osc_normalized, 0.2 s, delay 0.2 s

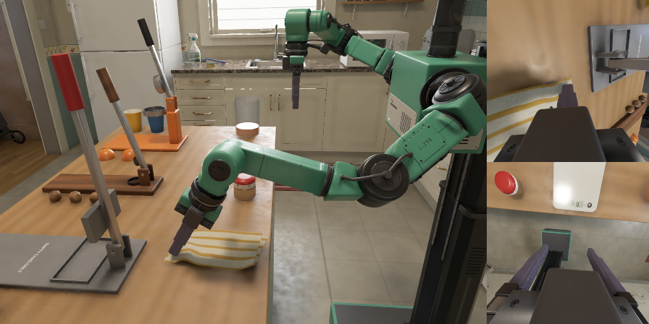R 400 -132 220, 0 0 -100, 0 -100 0, 80. L 658 359 26, 49 -1 -87, 87 -7 49, 0. Camera 445 932 485, 10 -91 -41, -99 -10 -2

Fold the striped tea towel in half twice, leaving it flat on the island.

[0.000, 0.000, 0.000, 0.000, 0.000, 0.000, -1.00, -0.029, 0.051, 0.101, -0.002, 0.020, 0.000, 0.28]
